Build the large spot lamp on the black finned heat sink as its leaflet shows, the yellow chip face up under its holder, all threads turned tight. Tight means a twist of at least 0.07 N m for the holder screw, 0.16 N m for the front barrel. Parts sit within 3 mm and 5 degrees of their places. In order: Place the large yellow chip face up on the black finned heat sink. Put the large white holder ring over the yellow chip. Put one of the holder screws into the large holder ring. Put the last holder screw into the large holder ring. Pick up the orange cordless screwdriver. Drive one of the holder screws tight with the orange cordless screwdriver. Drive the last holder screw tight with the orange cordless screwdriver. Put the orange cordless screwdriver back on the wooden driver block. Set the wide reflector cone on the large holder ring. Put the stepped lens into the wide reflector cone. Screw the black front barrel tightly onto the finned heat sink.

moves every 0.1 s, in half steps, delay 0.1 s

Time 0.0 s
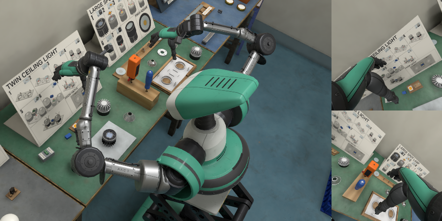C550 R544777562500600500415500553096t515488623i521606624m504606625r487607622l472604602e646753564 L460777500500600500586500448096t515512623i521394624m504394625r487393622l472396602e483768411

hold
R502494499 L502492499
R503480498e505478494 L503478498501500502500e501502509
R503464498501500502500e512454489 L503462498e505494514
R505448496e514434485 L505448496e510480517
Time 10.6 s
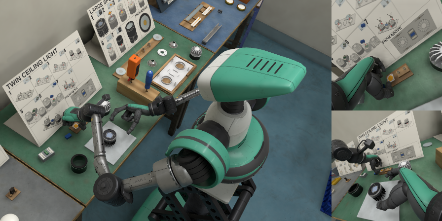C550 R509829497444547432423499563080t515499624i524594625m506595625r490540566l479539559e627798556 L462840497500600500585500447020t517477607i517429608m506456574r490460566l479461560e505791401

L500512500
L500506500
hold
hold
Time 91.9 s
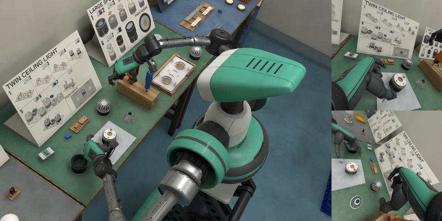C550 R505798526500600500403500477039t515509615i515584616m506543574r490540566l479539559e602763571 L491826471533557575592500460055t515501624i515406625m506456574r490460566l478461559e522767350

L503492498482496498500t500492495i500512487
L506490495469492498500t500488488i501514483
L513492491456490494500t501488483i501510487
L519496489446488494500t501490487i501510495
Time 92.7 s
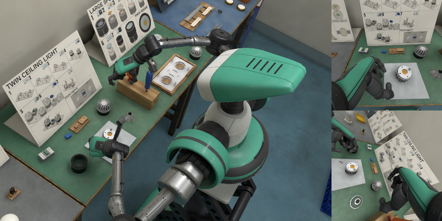C550 R505798526500600500403500477039t515509615i515584616m506543574r490540566l479539559e602763571 L496827467528586542595480478018t516478607i517432608m506456574r490460566l478461559e516769356

L520512493441480503500t500496500i500501500
L521514492440480506500t499506500i500503499m500500499r500500499l501500499
L520514493443480509500t499504500i500501500m500500501r499500500l501500500
L518512497453484510500t500499500m500500501r500500501e476536596
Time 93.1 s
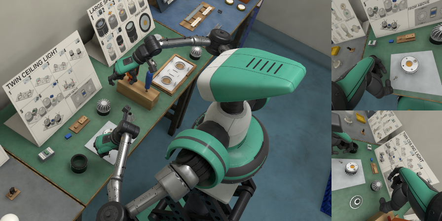C550 R505798526500600500403500477039t515509615i515584616m506543574r490540566l479539559e602763571 L500830463522597507598478499011t517472607i518436608m506456574r490460566l479461559e509783373

L516510501464486509500t500498500i500501500m500500499r500500499l500500499e460488578
L514508499469488508500i499500500m499500500r501500500l500501500e441434572
L512510496469488508500t500499500i500501500m499500500e436404578
L512516496464488509500t500498499i500501499m500500499r500500499l500500499e444398597
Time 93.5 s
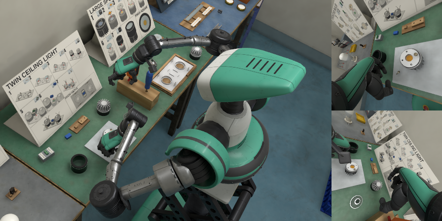C550 R505798526500600500403500477039t515509615i515584616m506543574r490540566l479539559e602763571 L503832462516597482598486514011t517472606i518437608m506456573r490460565l479461559e501781391

L514522495463486510500t500497500i500499500m500500501r499500500l500500501e461414607
L509524496471490508500i500499500l500500501e483450586
L506526498482494506500m500500501r500500501e497484554
L504524499e501498529
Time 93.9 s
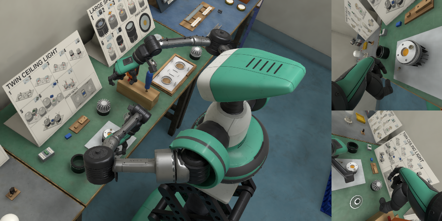C550 R505798526500600500403500477039t515509615i515584616m506543574r490540566l479539559e602763571 L505835460511591460597498524009t517470606i518436608m506456574r490460566l479461560e493765410

L503518500e501496514
hold
hold
hold
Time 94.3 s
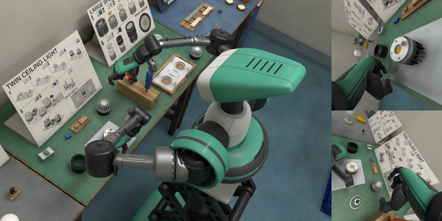C550 R505797526500600500403500477039t515509615i515584616m506543574r490540566l479539559e602763571 L505839459511590457597500525008t517469606i518436608m506456574r490460566l478461560e493764414

L500500500
hold
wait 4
L496500505e499494508
L494500512e499486516
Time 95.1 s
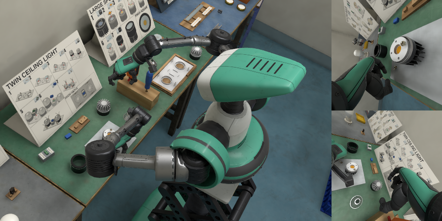C550 R505798526500600500403500477039t515509615i515584616m506543574r490540566l479539559e602763571 L505839459511590458597500525008t517469606i518436608m506456574r490460566l478461560e493764413

L488502521500502500500e499478526
L484502526e499472530
L483504527500504500500e501476532
L485504523e502484523
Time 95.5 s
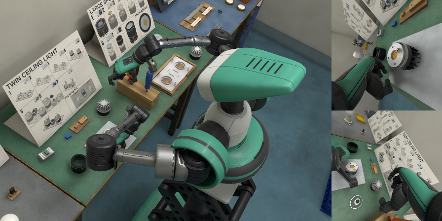C550 R505798526500600500403500477039t515509615i515584616m506543574r490540566l479539559e602763571 L503840463511590457597500524008t517469606i518436608m506456574r490460566l478461560e493760418

L489510515e502496516
L495516506
L498518501
L500514500
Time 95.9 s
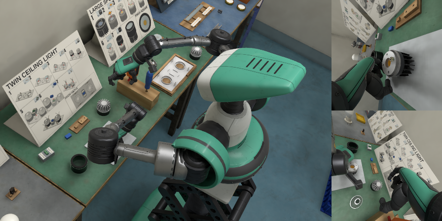C550 R505798526500600500403500477039t515509615i515584616m506543574r490540566l479539559e602763571 L501842466510590457597500523008t517469606i518436608m506456574r490460566l478461560e493759422

L500508500
L500504500
L500502500
hold
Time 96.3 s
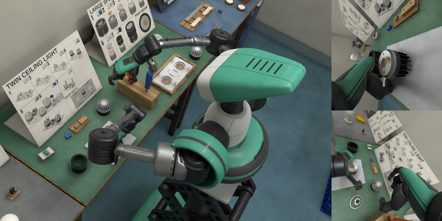C550 R505798526500600500403500477039t515509615i515584616m506543574r490540566l479539559e602763571 L501844467510590457597500523008t517469606i518436608m506456574r490460566l478461560e493760422

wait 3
L502500499
L502502499
hold
hold
